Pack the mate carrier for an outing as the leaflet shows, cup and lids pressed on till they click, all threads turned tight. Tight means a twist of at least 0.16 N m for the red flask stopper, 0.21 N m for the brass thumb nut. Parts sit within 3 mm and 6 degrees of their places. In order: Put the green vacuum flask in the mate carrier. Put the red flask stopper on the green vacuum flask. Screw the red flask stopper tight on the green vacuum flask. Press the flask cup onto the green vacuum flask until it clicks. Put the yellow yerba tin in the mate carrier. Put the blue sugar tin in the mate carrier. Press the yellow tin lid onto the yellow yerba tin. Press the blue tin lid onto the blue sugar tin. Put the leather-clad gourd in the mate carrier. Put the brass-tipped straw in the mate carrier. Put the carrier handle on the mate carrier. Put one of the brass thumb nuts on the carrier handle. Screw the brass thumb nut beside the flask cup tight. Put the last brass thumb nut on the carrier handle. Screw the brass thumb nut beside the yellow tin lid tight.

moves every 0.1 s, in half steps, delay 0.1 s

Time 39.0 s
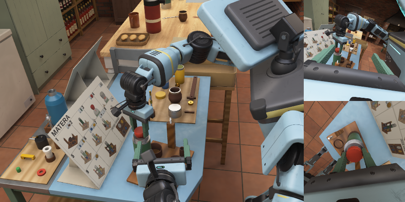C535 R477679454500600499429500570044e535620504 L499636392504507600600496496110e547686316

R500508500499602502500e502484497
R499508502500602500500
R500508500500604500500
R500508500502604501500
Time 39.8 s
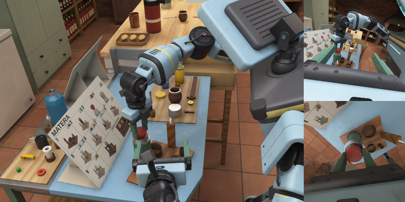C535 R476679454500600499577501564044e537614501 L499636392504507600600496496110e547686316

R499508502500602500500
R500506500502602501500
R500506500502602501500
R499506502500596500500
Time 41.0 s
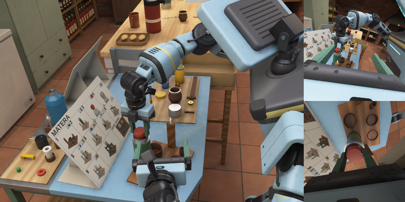C535 R476680454499600498590500457054e538610498 L499636392504507600600496496110e547686316

hold
R501498498502498501500
R500498500502484501500
R500500500500464500500
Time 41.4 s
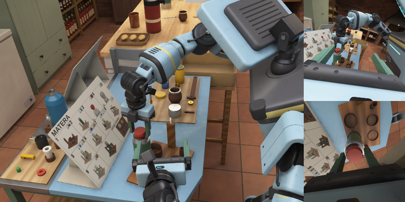C535 R476680454499600499591501459055e538609498 L499636392504507600600496496110e547686316

R500500500501436498500
R500500500500410500500
R500502500500400500500
R500502500500398500500
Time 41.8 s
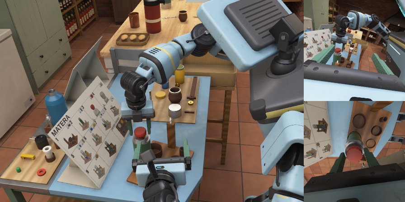C535 R477680454499600499597501522055e537612501 L499636392504507600600496496110e547686316

R500500500500398500500
R500500500500398500500
R500500500500398500500
R500502500500398500500e498508503
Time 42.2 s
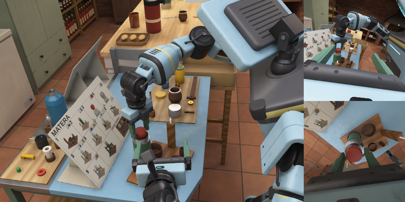C535 R477680454499600499553501585055e536616503 L499636392504507600600496496110e547686316

R500500500500398500500
R500500500502398501500
R500500500500398500500
R500500500500398500500
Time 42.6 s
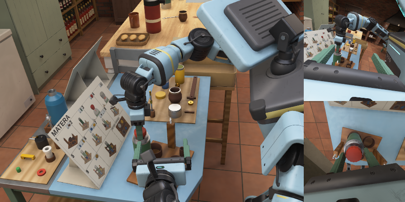C535 R477680454499600499487500599055e536617503 L499636392504507600600496496110e547686316

R500500500500398500500
R501502498500398500500
R498500499500398500500
R500500500500398500500
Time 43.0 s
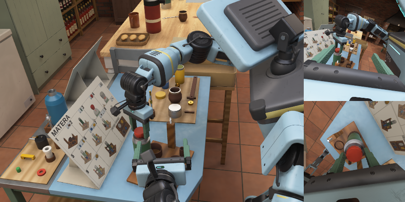C535 R476679454499600499416500554055e535621505 L499636392504507600600496496110e547686316

R500502500500398500500e499506502
R500500500500398500500
R500500500500398500500
R500502500500398500500
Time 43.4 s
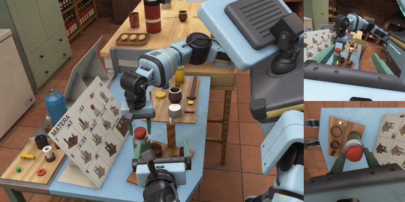C535 R476679454499600499401499488055e535622505 L499636392504507600600496496110e547686316

R500500500500398500500
R500500500500398500500
R500500500500398500500
R500500500502404501500
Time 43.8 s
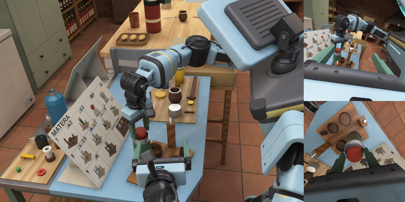C535 R476680454499600499446499416055e534625506 L499636392504507600600496496110e547686316

R500500500500440500500
R500500500500480500500
hold
R500500500500500500479
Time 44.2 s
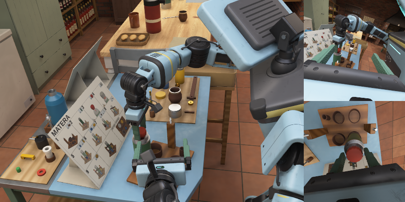C535 R477680454499600499470499404055e534626506 L499636392504507600600496496110e547686316

hold
hold
hold
R500502500500504500500
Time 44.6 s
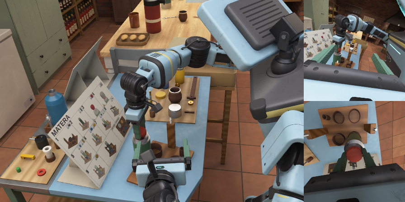C535 R476680454499600499471499404044e534626506 L499636392504507600600496496110e547686316

R500506500500518500500
R500510500500536500500
R500510500500564500500e500494497
R500510500500590500500e501490498
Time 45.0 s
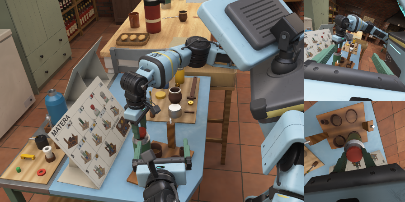C535 R476680454499600499445499417044e534625506 L499636392504507600600496496110e547686316

R500510500500600500500e500494497
R500510500500602500500e501494498
R500510500500604500500
R500510500500604500500
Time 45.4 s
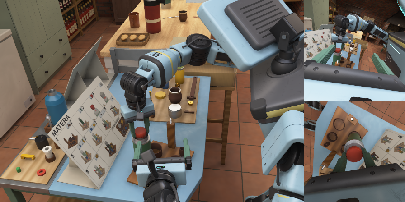C535 R476680454499600499402499479044e535623505 L499636392504507600600496496110e547686316

R500510500500602500500
R500510500500602500500
R500510500500604500500
R500510500500604500500
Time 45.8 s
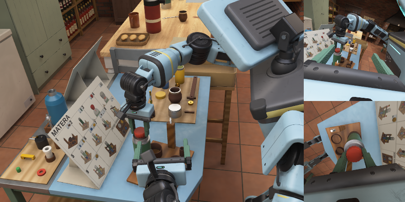C535 R476680454499600499411500545044e535622505 L499636392504507600600496496110e547686316

R500510500500602500500
R500510500500602500500e506488499
R500508500500602500500e504486495
R500508500500604500500e502486497
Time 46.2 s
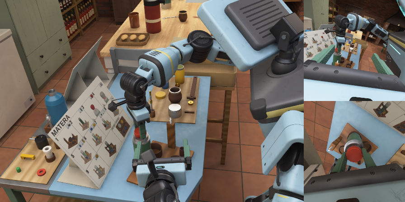C535 R476680454499600499468500595044e535620504 L499636392504507600600496496110e547686316

R500508500500604500500
R500508500500602500500
R500508500500602500500
R500508500500602500500
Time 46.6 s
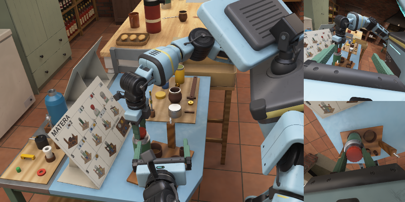C535 R476680454500600499544501590044e536617503 L499636392504507600600496496110e547686316

R500508500502604501500
R500508500502604501500
R500508500500602500500
R500508500500602500500e506482487
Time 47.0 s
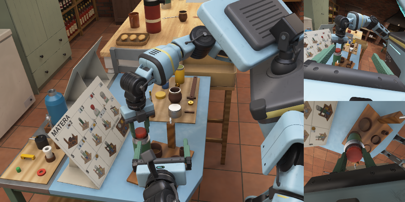C535 R476680454500600499594501533044e537614501 L499636392504507600600496496110e547686316

R500506500502604501500
R500506500502596501500
R499506502500560500500
hold
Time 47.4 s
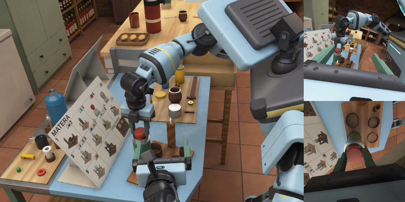C535 R476680454499600499592500461044e538610498 L499636392504507600600496496110e547686316

hold
hold
R500504500
R500502500502500501511
hold
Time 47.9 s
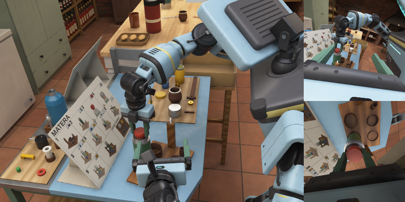C535 R476680454499600499591500459045e538610498 L499636392504507600600496496110e547686316

R500500500500500500500
hold
R502500501500498500500
R500500500500484500500
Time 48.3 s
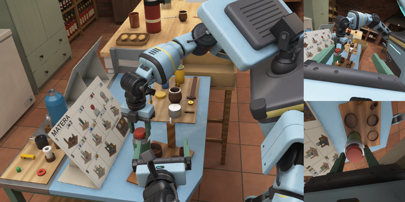C535 R476680454499600499591500459055e538610498 L499636392504507600600496496110e547686316

R500500500500464500500
R500500500500432500500
R500500500500406500500
R500500500500394500500
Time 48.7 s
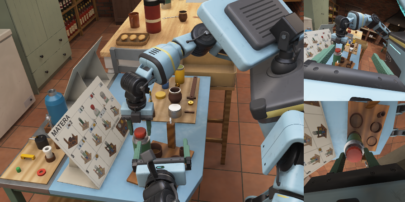C535 R477680454499600499600501507055e537612500 L499636392504507600600496496110e547686316

R500500500500392500500
R500500500500392500500
R500502500500392500500
R500502500502392501500
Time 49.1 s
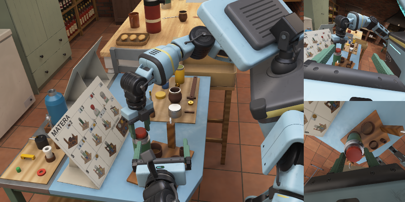C535 R477680454499600499562501578055e536616503 L499636392504507600600496496110e547686316

R500500500502392501500
R500500500500392500500
R500500500500392500500e498506503
R500502500500392500500
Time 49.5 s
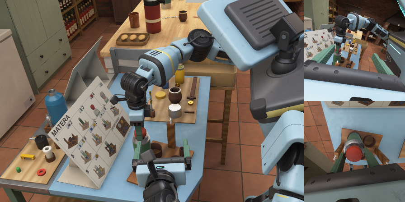C535 R477680454499600499494501600055e536618504 L499636392504507600600496496110e547686316

R500500497500392500500
R500500500500390500500
R500500500500392500500
R500500500500392500500
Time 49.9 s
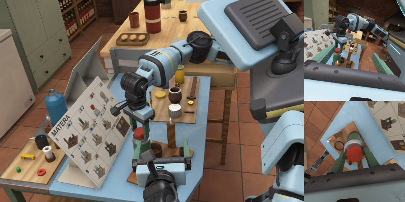C535 R477680454499600499422500563055e535620505 L499636392504507600600496496110e547686316

R500500500500392500500
R500500500500392500500
R500502500500392500500
R500500500502392501500
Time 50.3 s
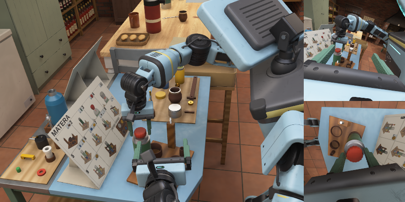C535 R477680454499600499401499485055e534623506 L499636392504507600600496496110e547686316

R500500500502392501500e498502499
R500500500501392498500
R500500500501392498500
R500502500500392500500
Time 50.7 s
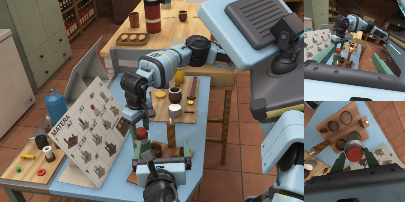C535 R477680454499600499444499417055e534625506 L499636392504507600600496496110e547686316

R500500500500398500500
R500500500500438500500
R500500500500480500500
R500500500500496500500
